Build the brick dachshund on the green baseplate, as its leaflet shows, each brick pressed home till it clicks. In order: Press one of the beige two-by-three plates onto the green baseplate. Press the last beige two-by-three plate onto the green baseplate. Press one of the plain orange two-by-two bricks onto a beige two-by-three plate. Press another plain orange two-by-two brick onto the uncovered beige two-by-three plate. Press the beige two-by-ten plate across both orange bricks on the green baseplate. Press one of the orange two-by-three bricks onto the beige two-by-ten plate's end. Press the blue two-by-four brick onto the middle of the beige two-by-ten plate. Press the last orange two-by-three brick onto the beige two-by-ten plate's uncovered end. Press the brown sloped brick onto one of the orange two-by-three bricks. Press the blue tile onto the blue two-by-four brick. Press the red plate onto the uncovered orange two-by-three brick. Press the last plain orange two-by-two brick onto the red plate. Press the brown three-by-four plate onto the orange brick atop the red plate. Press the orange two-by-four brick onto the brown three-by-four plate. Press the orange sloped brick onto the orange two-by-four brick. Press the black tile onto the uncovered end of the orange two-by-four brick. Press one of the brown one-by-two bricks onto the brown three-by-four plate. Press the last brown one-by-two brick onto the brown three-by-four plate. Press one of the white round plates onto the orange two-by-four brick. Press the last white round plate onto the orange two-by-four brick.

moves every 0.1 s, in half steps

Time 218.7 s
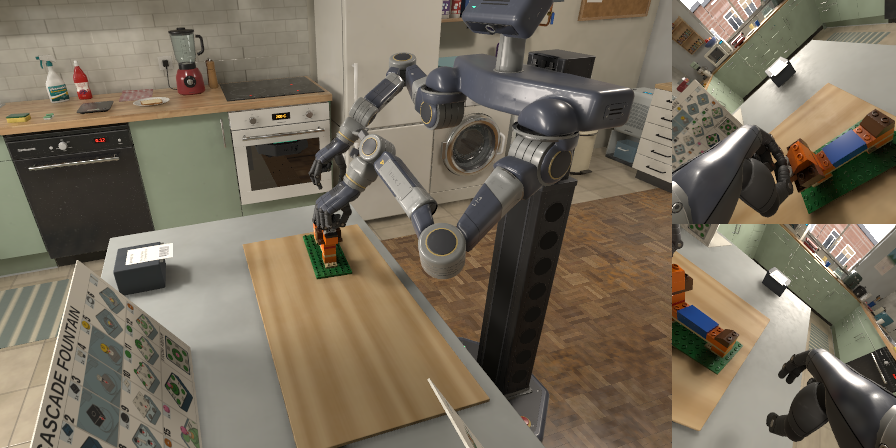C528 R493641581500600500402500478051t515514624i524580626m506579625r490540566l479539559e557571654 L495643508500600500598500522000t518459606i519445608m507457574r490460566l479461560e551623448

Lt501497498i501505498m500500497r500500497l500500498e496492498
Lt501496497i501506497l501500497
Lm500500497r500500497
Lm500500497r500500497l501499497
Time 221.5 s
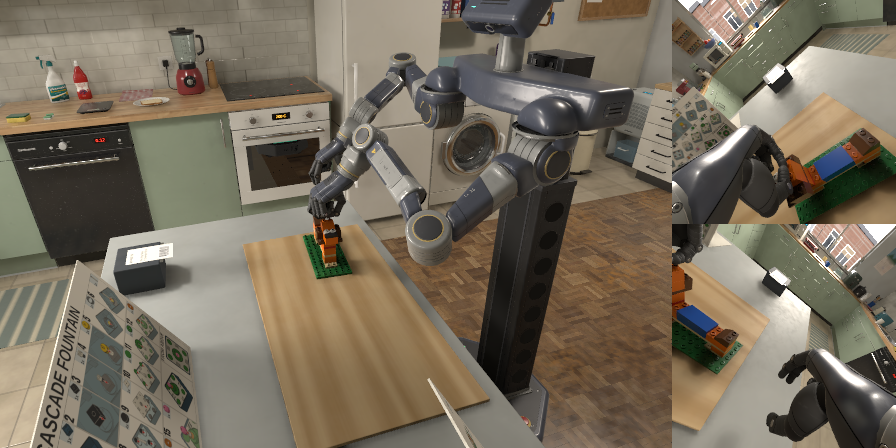C528 R493641581500600500402500478051t515514624i524580626m506579625r490540566l479539559e557571654 L491639515500600501598499522000t517459606i519447607m507456567r490459560l478460554e546619454

L503518499l501500501
L503514499
L504516497t500498499i500502500m500500501r500500501
L504516497t501495498i501504499m500500499r500499499l500500499
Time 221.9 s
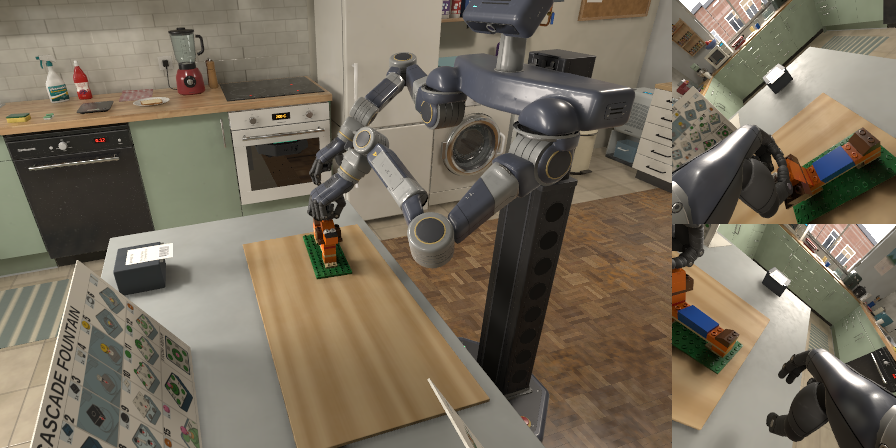C528 R494641581500600500402500478051t515514624i524580626m506579625r490540566l479539559e557571654 L491641515499600501598501522000t517459605i519448606m507456568r490459560l479460555e547620454

Li501505499m500500497r500499498l500499498
L505508498r500499497e499496497
L504502500m500500497l500499498
L504496500m500499498r500499498l500500498
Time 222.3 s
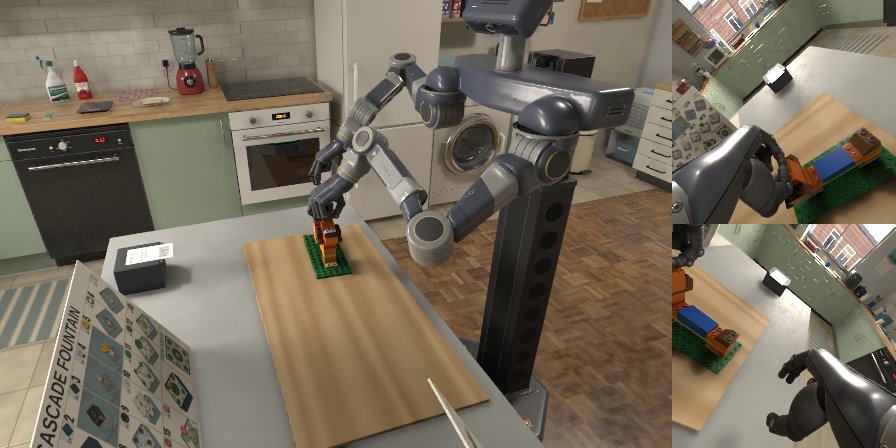C528 R493641581500600500402500478051t515514624i524580626m506579625r490540566l479539559e557571654 L491640515500600501598500522000t518458605i520448606m507456565r490458558l478459553e546619453

L504492500r500499498l500500498
Lm500499499
hold
L504498497
hold
